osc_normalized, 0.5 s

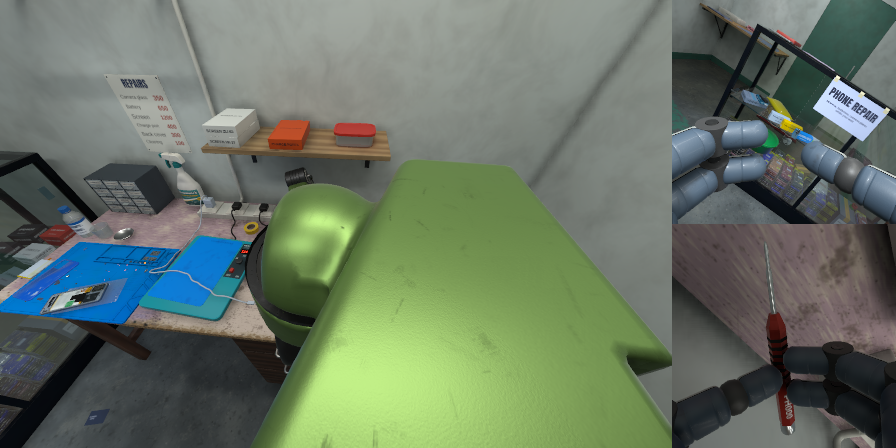R 341 -877 709, 34 -22 -92, 39 92 -8, 1, tips 0 -10 129, 12 8 130, -12 8 130. L 556 233 861, 95 32 -2, 30 -85 43, 20, tips 0 19 130, 12 -18 131, -12 -18 131. Base. Head -81 43. Camera 45 -85 1341, 11 -73 -68, -99 -16 0

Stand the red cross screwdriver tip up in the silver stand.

[0.371, 0.250, 0.402, -0.230, -0.433, -0.180, 1.00, 0.000, 0.000, 0.000, 0.000, 0.000, 0.000, 0.000, 0.000, 0.000, 0.000, 0.000, 0.000, 0.000, 0.000, 0.000, 0.68, 0.000, 0.000, 0.000, 0.000, 0.000, 0.000, 0.000, 0.000, 0.000, 0.000, 0.000, 0.000, 0.000, 0.000]
